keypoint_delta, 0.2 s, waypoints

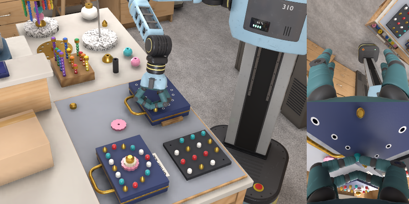R 19 861 996, -8 94 -33, 97 0 -24, 4, tips 19 -11 106, 19 10 107, -19 4 106, -19 -4 107. L 494 576 802, 0 100 0, -91 0 43, 112, tips 19 66 131, 19 -66 131, -19 -66 131, -19 66 131. Base. Camera 920, 2 64 77, 100 -3 0

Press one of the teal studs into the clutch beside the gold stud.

R500516501505499498496499500t500517485i500476473m500478474r500521473 L499501498500500501500500501 B500500500
